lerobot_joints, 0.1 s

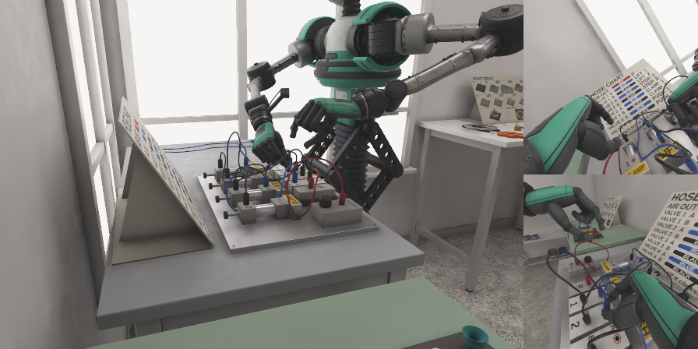R joints 67 -3 -93 70 -91 30 -157, 353 297 88, -47 42 -78, 64 77 3, 3, tips 15 34 125, 16 58 127, 7 45 63, -10 42 56, -22 41 51. L joints 85 123 -112 125 39 10 40, 372 436 191, 57 -16 -81, -81 7 -59, 15, tips 15 -26 124, 15 -68 125, 6 -44 74, -10 -40 66, -21 -39 59. Torso joints 350. Base. Camera 698 1172 365, -28 -91 -31, -95 30 0
{"right_j1.pos": 66.5, "right_j2.pos": -3.1, "right_j3.pos": -93.4, "right_j4.pos": 69.6, "right_j5.pos": -90.7, "right_j6.pos": 29.7, "right_j7.pos": -156.6, "right_grip.pos": 3, "right_thumb_x.pos": 15.4, "right_thumb_y.pos": 33.8, "right_thumb_z.pos": 124.8, "right_index_x.pos": 15.7, "right_index_y.pos": 57.5, "right_index_z.pos": 126.7, "right_middle_x.pos": 6.5, "right_middle_y.pos": 45.2, "right_middle_z.pos": 63.5, "right_ring_x.pos": -10.3, "right_ring_y.pos": 42.4, "right_ring_z.pos": 56.1, "right_little_x.pos": -21.7, "right_little_y.pos": 41.5, "right_little_z.pos": 51.2, "left_j1.pos": 85.0, "left_j2.pos": 123.3, "left_j3.pos": -111.9, "left_j4.pos": 125.0, "left_j5.pos": 39.2, "left_j6.pos": 9.8, "left_j7.pos": 40.5, "left_grip.pos": 15, "left_thumb_x.pos": 14.8, "left_thumb_y.pos": -26.1, "left_thumb_z.pos": 124.2, "left_index_x.pos": 14.9, "left_index_y.pos": -67.8, "left_index_z.pos": 124.9, "left_middle_x.pos": 6.4, "left_middle_y.pos": -43.6, "left_middle_z.pos": 73.8, "left_ring_x.pos": -9.8, "left_ring_y.pos": -40.0, "left_ring_z.pos": 65.8, "left_little_x.pos": -21.3, "left_little_y.pos": -39.4, "left_little_z.pos": 59.3, "t1.pos": 350.2, "forward.pos": 0.0, "left.pos": 0.0, "turn_left.pos": 0.0}

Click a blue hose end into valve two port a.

{"right_j1.pos": 66.0, "right_j2.pos": -3.3, "right_j3.pos": -93.4, "right_j4.pos": 68.9, "right_j5.pos": -90.4, "right_j6.pos": 29.6, "right_j7.pos": -157.5, "right_grip.pos": 0, "right_thumb_x.pos": 15.7, "right_thumb_y.pos": 44.1, "right_thumb_z.pos": 121.7, "right_index_x.pos": 17.6, "right_index_y.pos": 44.8, "right_index_z.pos": 122.7, "right_middle_x.pos": 6.5, "right_middle_y.pos": 45.2, "right_middle_z.pos": 63.6, "right_ring_x.pos": -10.6, "right_ring_y.pos": 42.8, "right_ring_z.pos": 55.8, "right_little_x.pos": -21.2, "right_little_y.pos": 41.4, "right_little_z.pos": 51.2, "left_j1.pos": 85.0, "left_j2.pos": 123.3, "left_j3.pos": -111.9, "left_j4.pos": 125.0, "left_j5.pos": 39.2, "left_j6.pos": 9.8, "left_j7.pos": 40.5, "left_grip.pos": 15, "left_thumb_x.pos": 14.8, "left_thumb_y.pos": -26.2, "left_thumb_z.pos": 124.2, "left_index_x.pos": 14.8, "left_index_y.pos": -67.2, "left_index_z.pos": 124.8, "left_middle_x.pos": 6.3, "left_middle_y.pos": -43.8, "left_middle_z.pos": 74.1, "left_ring_x.pos": -9.8, "left_ring_y.pos": -40.1, "left_ring_z.pos": 65.9, "left_little_x.pos": -21.1, "left_little_y.pos": -39.4, "left_little_z.pos": 59.3, "t1.pos": 350.2, "forward.pos": 0.0, "left.pos": -0.1, "turn_left.pos": 0.0}
